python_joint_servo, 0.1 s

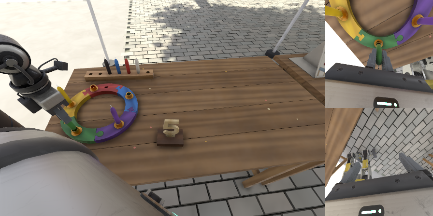R joints -6 104 31 121 -65 103 -142, 306 -352 286, 0 0 -100, 0 -100 0, 110. L joints 89 129 -97 140 -95 85 10, 163 430 107, 0 0 -100, -3 -100 0, 16. Torso joints 388. Base. Head 31 50. Camera 106 40 456, 55 33 -77, 52 -85 0
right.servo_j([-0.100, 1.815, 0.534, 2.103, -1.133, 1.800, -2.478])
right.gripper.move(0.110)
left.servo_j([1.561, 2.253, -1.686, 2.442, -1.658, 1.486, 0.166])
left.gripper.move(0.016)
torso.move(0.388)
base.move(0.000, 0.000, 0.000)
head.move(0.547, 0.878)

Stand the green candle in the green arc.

left.servo_j([1.552, 2.250, -1.717, 2.439, -1.684, 1.456, 0.169])
left.gripper.move(0.000)
